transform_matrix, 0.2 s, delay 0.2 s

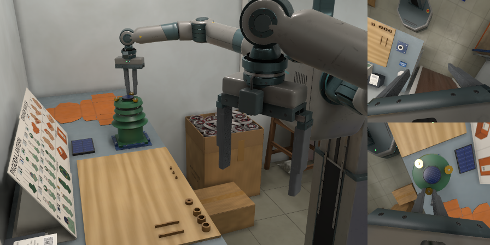R 538 -734 229, 0 0 -100, 90 -43 0, 22. L 478 476 438, 0 0 -100, -54 84 0, 128. Base. Camera 748 1001 770, -24 -90 -38, -96 26 -2
right matrix: 0.429 0.903 -0.001 0.538 0.903 -0.429 0.002 -0.734 0.001 -0.002 -1.000 0.229; gripper: 0.022
left matrix: -0.838 -0.545 0.004 0.478 -0.545 0.838 0.000 0.476 -0.003 -0.002 -1.000 0.438; gripper: 0.128
base: 0.000 0.000 0.000

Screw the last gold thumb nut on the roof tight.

right matrix: 0.983 0.182 -0.001 0.535 0.182 -0.983 0.003 -0.731 0.000 -0.003 -1.000 0.230; gripper: 0.000
left matrix: -0.839 -0.545 0.004 0.478 -0.545 0.839 -0.002 0.476 -0.002 -0.004 -1.000 0.438
base: 0.000 0.000 0.001
